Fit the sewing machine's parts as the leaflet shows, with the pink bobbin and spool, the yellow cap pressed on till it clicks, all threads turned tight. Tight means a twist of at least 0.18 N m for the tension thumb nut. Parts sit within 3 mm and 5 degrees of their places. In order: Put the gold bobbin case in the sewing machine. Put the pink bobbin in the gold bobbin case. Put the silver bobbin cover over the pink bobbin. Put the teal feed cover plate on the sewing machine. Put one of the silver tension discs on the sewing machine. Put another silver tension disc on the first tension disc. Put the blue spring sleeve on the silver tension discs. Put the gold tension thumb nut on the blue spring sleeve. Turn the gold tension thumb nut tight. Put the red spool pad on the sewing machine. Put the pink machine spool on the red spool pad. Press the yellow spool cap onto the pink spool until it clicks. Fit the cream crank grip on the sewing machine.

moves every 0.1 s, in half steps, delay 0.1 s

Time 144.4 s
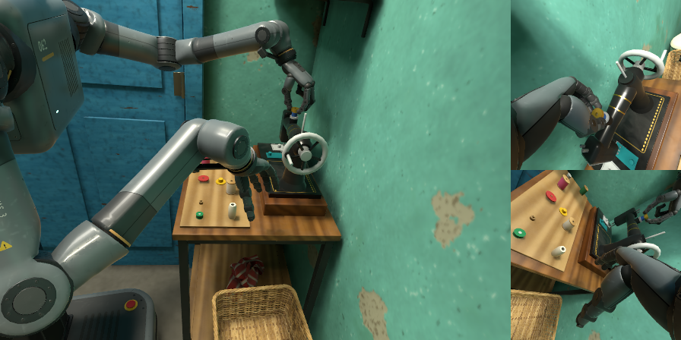C530 R512601393533594492525500597096t517487622i529606623m506607625r482607621e435587315 L539566472500600501415499553017t519469623i525436624m506437623r487459558e434542500

L501498497497596499500t499500500i500501500m500500501r500500501
L501498497498588501500t499501500i500500499m500499500
L501498497498564501500t498502500i500499500m500498500r500501501
L497498495498530501500
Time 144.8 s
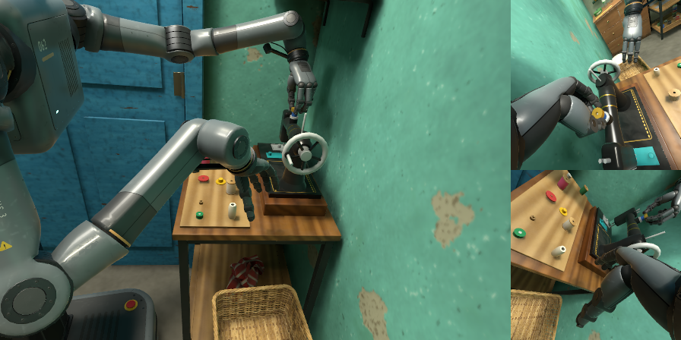C530 R512601393533594492525500597096t517487622i529606623m506607625r482607621e435587315 L539566472500600500470500595021t519472623i525434624m506436624r487459559e449530485

Li500499500
Lm500499500
hold
hold
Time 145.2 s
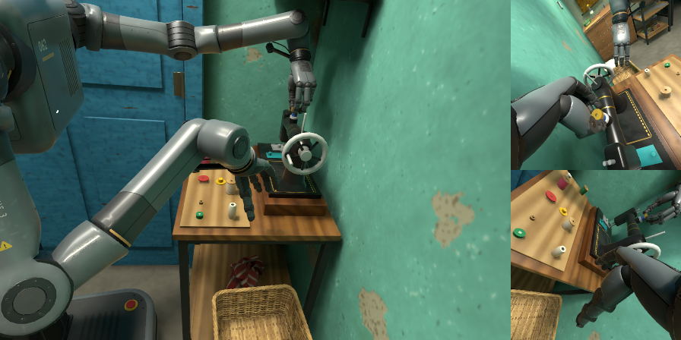C530 R512601393533594492525500597096t517487622i529606623m506607625r482607621e435587315 L539566472500600500473500596023t518473623i525433624m506434624r487460559e449529485

hold
L501500497
hold
L502500499
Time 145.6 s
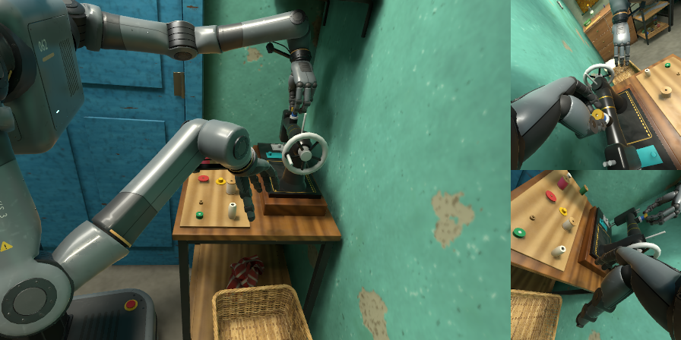C530 R512601393533594492525500597096t517487622i529606623m506607625r482607621e435587315 L539566472500600500473500596023t518473623i525433624m506434624r487460559e449529484

hold
hold
L502500499500468500500t500501500i500499500m500498500
L502502499500434500500
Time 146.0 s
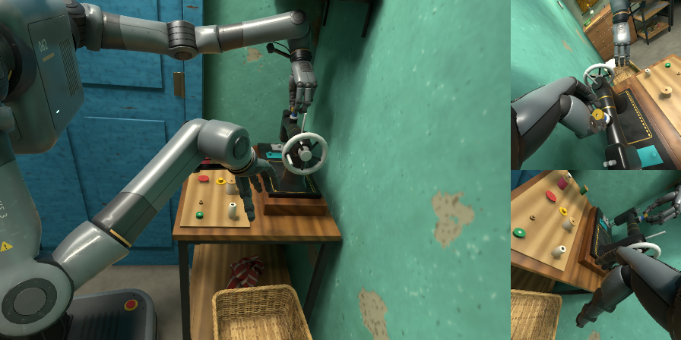C530 R512601393533594492525500597096t517487622i529606623m506607625r482607621e435587315 L539566471500600500464500593025t519474623i525433624m506434624r487460559e448531487

L498502501500418500500i500499500
L498502501500406500500t500499499e434538562
L499500498499394498500
L500500496499390498500t499500500i500499500r500500503
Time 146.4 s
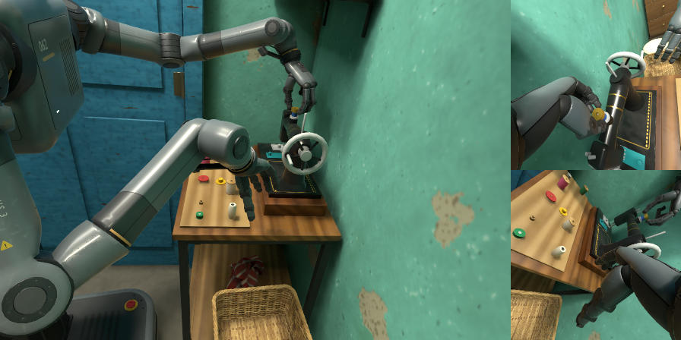C530 R512601393533594492525500597096t517487622i529606623m506607625r482607621e435587315 L539566472500600500413500549026t518474623i525432624m506432624r487460559e434540500

L500500496499390498500t499501500m500499500r500500505
L502500499500388500500t499501501i500499500m500499501r500500505
L503498501500388500500
L503498501500388500500r500500502
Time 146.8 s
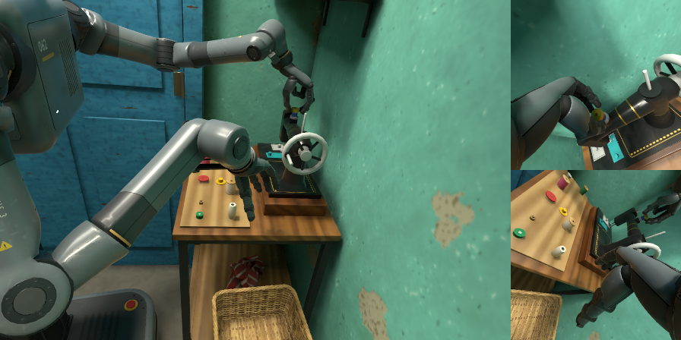C530 R512601393533594492525500597096t517487622i529606623m506607625r482607621e435587315 L539566472500600499405500470028t517475623i526431624m506431625r487460564e435543498

L501498502502386499500i500499500r500500503
L500498500503388501500t500494499i500502500m500503499r500500502
L500498500501402502500t501487497i500505499m500506498r500500499
L497500499501442502500t501482495i499509498m500508497r500500497
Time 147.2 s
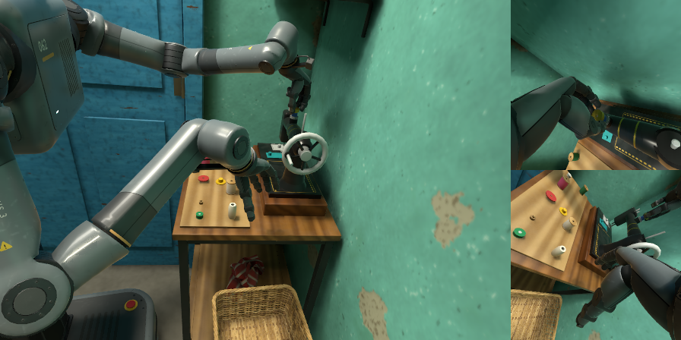C530 R512601393533594492525500597096t517487622i529606623m506607625r482607621e435587315 L540566472501600499454500411024t517473623i525433624m506434624r487460566e446543484

Lt502486496i500506498m500505498
L500498504501496502500t501503501i500497501m500497501r500500502
L500498504t502494499i500501500m500502500
Lt503478493i499508498m500509497r500499500
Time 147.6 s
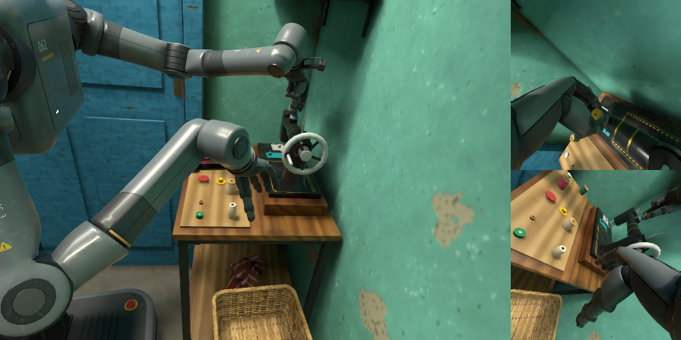C530 R512601393533594492525500597096t517487622i529606623m506607625r482607621e435587315 L539566472502600500462500408022t516473623i525435624m506435624r487460565e448543481

Lt505463483i499517494m500517493r500500497
Lt505462482i499517494m500516493
L500500504501512502500t506462482i499518494m500517493r500500497e494494516
L502500504499554503500m500517492r500500497
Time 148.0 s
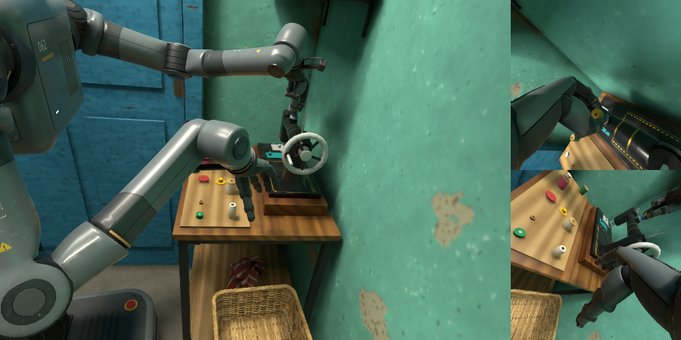C530 R512601393533594492525500597096t517487622i529606623m506607625r482607621e435587315 L539566471501600500459501409015t516469623i525438623m506438623r487460562e447543483

L502500504499592503500
L502500504498610501500t505464483i499515494m500515493r500500497
L503502501498614501500t502467485i499515494m500513494
L504502498500616500500t500469486i499514495m500511495r500499498e456490552
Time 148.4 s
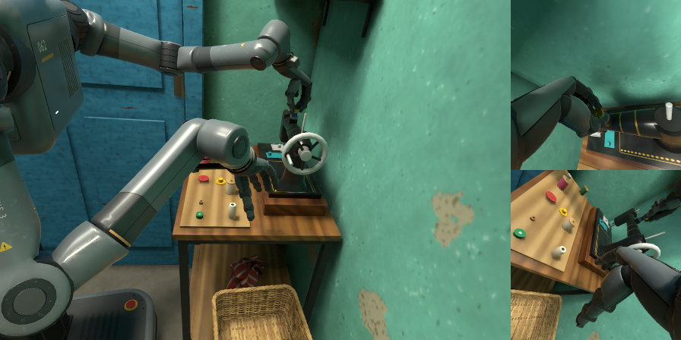C530 R511601393533594492525500597096t517487622i529606623m506607625r482607621e435587315 L539566472500600499409500459014t522469623i525437624m506440623r487459559e436544497

L504502498500616500500t498471488i499514495m500509496r500499498
L505502496498614501500t496472488
R501502497 L503500501498614501500t494473489i499513495r500499499
R501500502 L503500505498614501500t493474489i499508497m500513494r500499499
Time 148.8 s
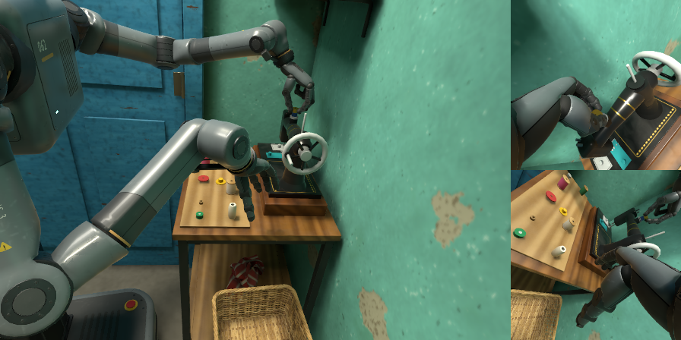C530 R511601393533594492525500597096t517487622i529606623m506607625r482607621e435587314 L538566470499600500409499540009t523465622i524443622m506438624r487458557e434540501

L503498512499610498500t493477490i500504499
R504502505 L508498512499598498500t497477490i500505499m500514494
L510498515499586498500t496483493m500513495
L510496513497568499500t496489496i500503500m500511496r500500501
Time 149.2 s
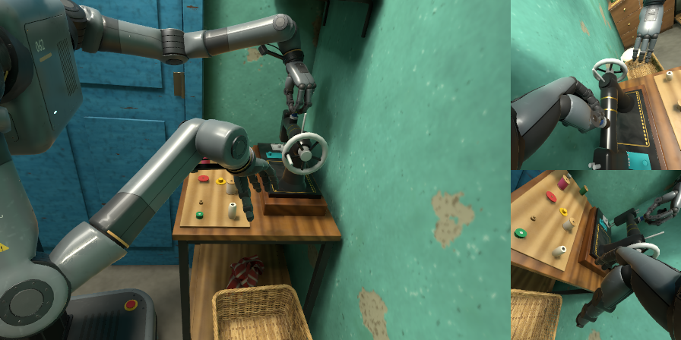C530 R511601393534594492525500597096t517487622i529606623m506607625r482607621e435587315 L538566470500600500451500587000t527454618i524446622m506440623r486458556e441535494

L509496509498536501500t493502501i500498501m500503499r500501504
L507496510500512500500t491518505i501490502m500493501r500502508
L507496510t490525506i501488502m500489502r500500507
L508496507t489529506i501489501m500489501r500500506
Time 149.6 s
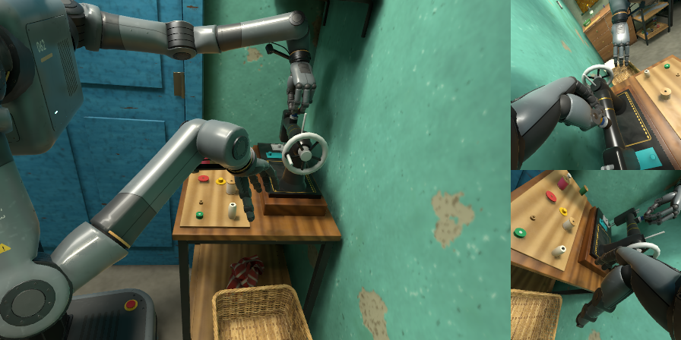C530 R511601393533594492525500597096t517487622i529606623m506607625r482607621e435587315 L538566470499600500473500596000t529452618i525439624m506438623r487459562e449529485

Lt486532506m500494501r500501504
L506498517t484534505m500499500
Lt482535504
L506500526t480537503
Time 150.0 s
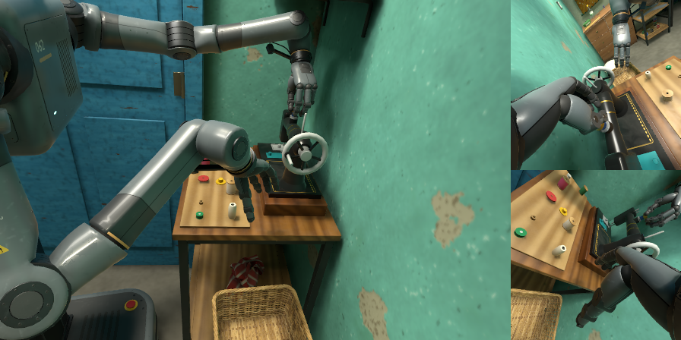C530 R511601392533594492525499597096t517487622i529606623m506607625r482607621e435587315 L538566468499600499473500596015t528461620i526430625m506430625r487460567e449529485

Lt478539502
R504502509 L507500530502486499500t476541501
L508502531502454499500t475541500
L507504534501430497500t474540499
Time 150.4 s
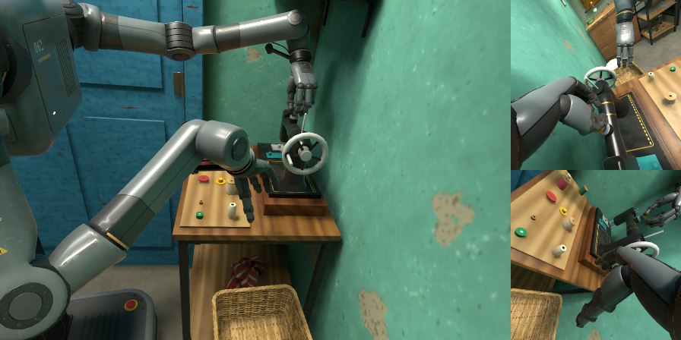C530 R511601392533594492525499597096t517487622i529606623m506607625r482607621e435587315 L538565467499600499465500594020t526466621i526430625m506430625r487460567e448530486

R501502511 L505506538502414499500t474538498
L505506538502400499500t474536497
L504508536502390499500
L499510536502388499500
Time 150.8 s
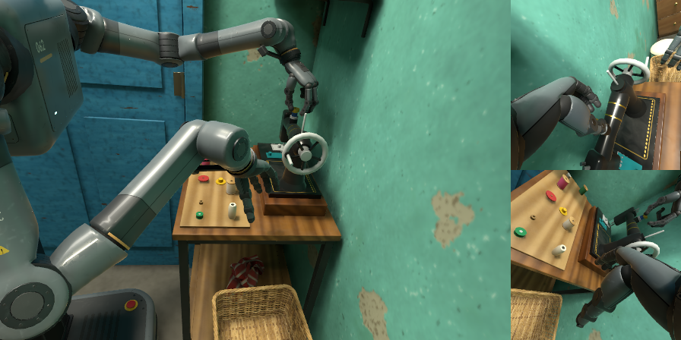C530 R512601393533594492525499597096t517487622i529606623m506607625r482607621e435587315 L539566471500600501409499541049t503495622i526430625m506430625r487460567e433540501

L500502509497392499500t507491501e495508503
R501500493 L505498491500390500500t516477504
R502500486 L507496481502390499500t517476503
L506498488502390499500t509491501
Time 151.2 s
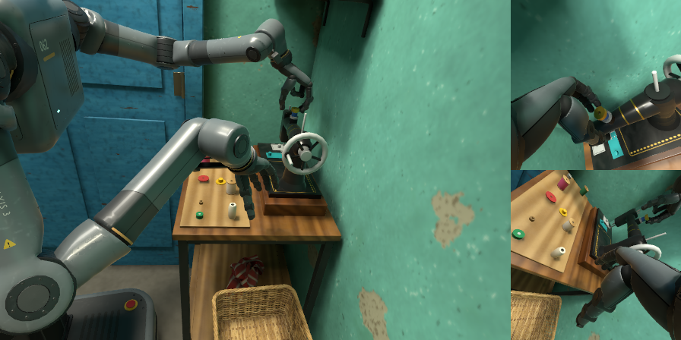C530 R512601393533594492525500597096t517487622i529606623m506607625r482607621e435587315 L539566472500600499408500462036t513483624i526430625m506430625r487460567e435542498

R500500500 L503498501502388499500t504507500i500503500m500503500
L498500505501388502500t501505500e562488420
R499500503 L496500502501416502500t501497499m500502500
L497496499503460501500t500492499
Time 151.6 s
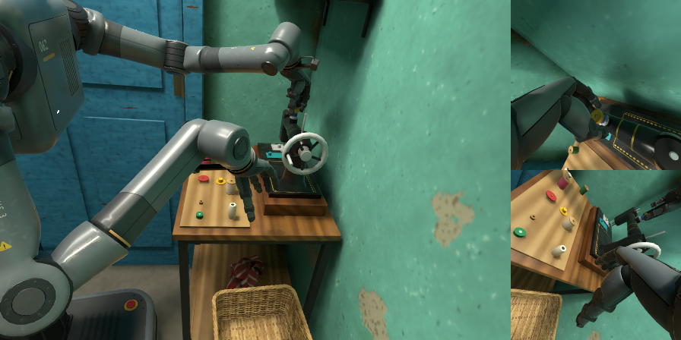C530 R512601393533594492525500597096t517487622i529606623m506607625r482607621e435587314 L540566472501600499458499409035t517484624i525433625m506433625r487460567e447541484

R499498503 L496498502t500492500
Lt500494500
Lt500491500i500505500m500505500
Lt500489500
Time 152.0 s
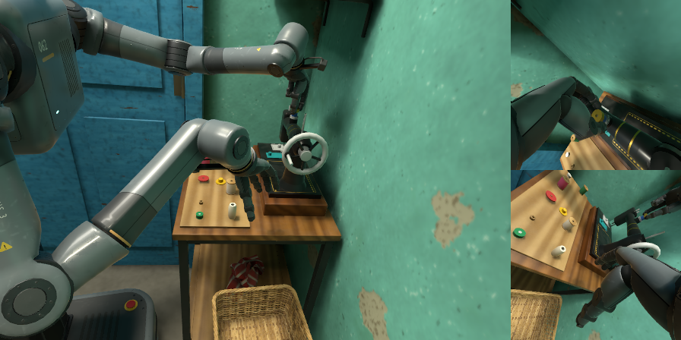C530 R512601393533594492525500597096t517487622i529606623m506607625r482607621e435587315 L539566472501600500462500407025t517475624i525434625m506434625r487460567e448541483

Lt500501500i500505500m500505500
Lt501496499i500501500m500501500r500500499
Lt502482494i499508497m500508496r500500498
Lt504468488i499514495m500514493r500500497
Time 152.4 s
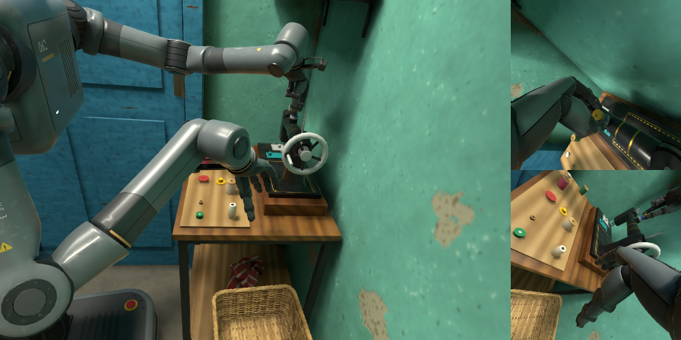C530 R512601393533594492525500597096t517487622i529606623m506607625r482607621e435587315 L539566472501600500462500407019t517473623i525438624m506438624r487460566e448541483

Lt504464484i499516493m500516492r500500497
Lt505463483i499517493m500517492r500500497
L501498502500528500500i499518493r500500497
L501500502498572501500t504465485i499517494r500500497
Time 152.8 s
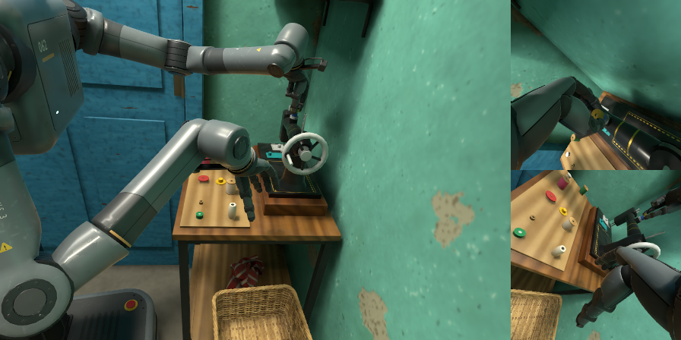C530 R512601393533594492525500597096t517487622i529606623m506607625r482607621e435587315 L539566472500600500455500411015t517470623i525439624m506438624r487460562e447541484

L501500502498602501500t503467486i499516494r500500497
L500500500500610500500t501469487i499515494m500514493r500500497e441502572
L500500500499586498500t497472489i499514495m500511495
L499500503499542498500t494476491i499511496m500510496r500499498
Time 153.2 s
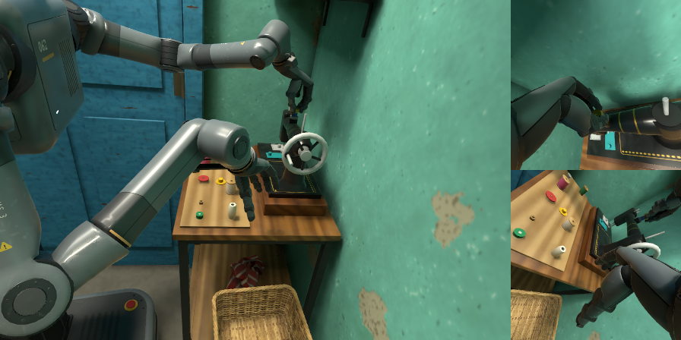C530 R512601393533594492525500597096t517487622i529606623m506607625r482607621e435587315 L539566472500600500409500459013t525469623i525440624m506440623r487460559e436542497

Lt490478492
Lt488479492i499510496m500509496
Lt490481493i499510497m500508497r500499499
L501500502t495491497i500505498m500504498
Lt501499500i500501500m500501500r500501500
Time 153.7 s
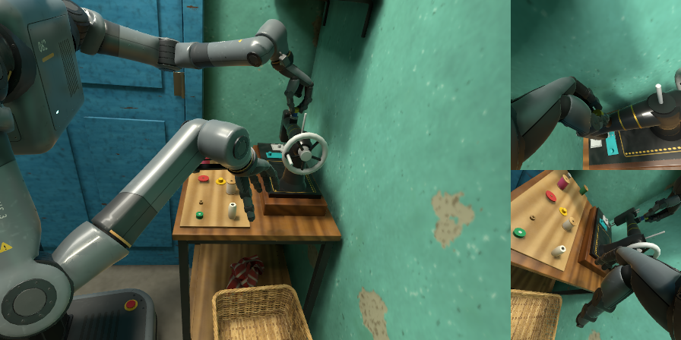C530 R512601393533594492525500597096t517487622i529606623m506607625r482607621e435587315 L539566472501600500407500464015t525470623i525439624m506439624r487458557e435542498

Lt501500500i500499500m500499500r500501501
Lt500501500i500499500m500498500
Lt499501500i500498500m500497500
Lt499502500i500497500m500497500
